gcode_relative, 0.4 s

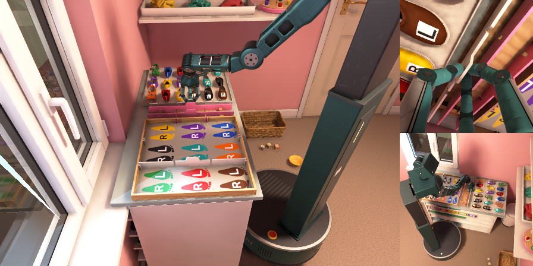R 523 216 56, 1 0 -100, -79 61 0, 8, tips 0 -14 153, 10 6 153, -10 6 153. Base. Camera -331 888 758, 58 -50 -65, -65 -76 -1

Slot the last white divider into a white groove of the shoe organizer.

G91 G1 X0.0 Y0.1 Z3.4 A0.0 B0.0 C0.0 S6.7
M100 (thumb) 0.0 21.6 -12.7
M100 (index) -24.2 -13.4 -21.2
M100 (middle) 26.5 -15.9 -20.8
